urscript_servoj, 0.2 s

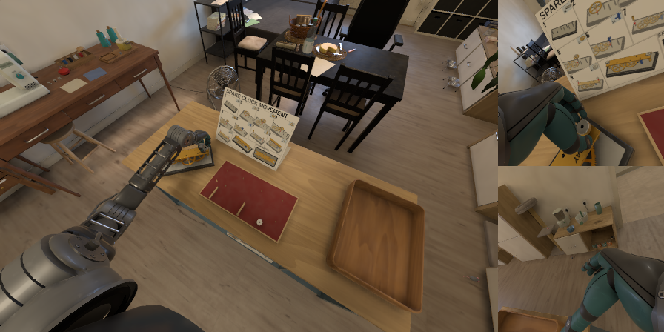R joints -56 10 68 144 54 -58 86, 254 -553 292, 78 25 -57, 9 -95 -29, 96, tips 15 -12 123, 21 106 124, 4 106 125, -13 107 122. L joints -1 38 12 93 30 -63 16, 514 541 92, 0 -2 -100, -93 -36 1, 31, tips 16 -24 124, 24 -70 125, 7 -70 125, -10 -40 65. Torso joints 418. Base. Head 36 59. Camera 215 40 787, 42 31 -85, 59 -81 0
servoj([-0.9744, 0.1820, 1.1907, 2.5101, 0.9466, -1.0104, 1.5074]) # right
rq_move(0) # right
set_thumb([0.015, -0.012, 0.123]) # right
set_index([0.021, 0.106, 0.124]) # right
set_middle([0.004, 0.106, 0.125]) # right
set_ring([-0.013, 0.107, 0.122]) # right
servoj([-0.0160, 0.6717, 0.2018, 1.6171, 0.5193, -1.0945, 0.2718]) # left
rq_move(172) # left
set_thumb([0.016, -0.024, 0.124]) # left
set_index([0.024, -0.070, 0.125]) # left
set_middle([0.007, -0.070, 0.125]) # left
set_ring([-0.010, -0.040, 0.065]) # left
set_torso([0.418])
set_base([0.000, 0.000, 0.0000])
set_head([0.6289, 1.0241])

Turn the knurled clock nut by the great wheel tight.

servoj([0.0699, 0.5321, 0.1778, 1.6410, 0.1053, -1.2978, 0.7268]) # left
rq_move(170) # left
set_thumb([0.015, -0.024, 0.124]) # left
set_index([0.024, -0.071, 0.125]) # left
set_middle([0.007, -0.071, 0.125]) # left
set_ring([-0.010, -0.040, 0.066]) # left
set_head([0.6276, 1.0241])
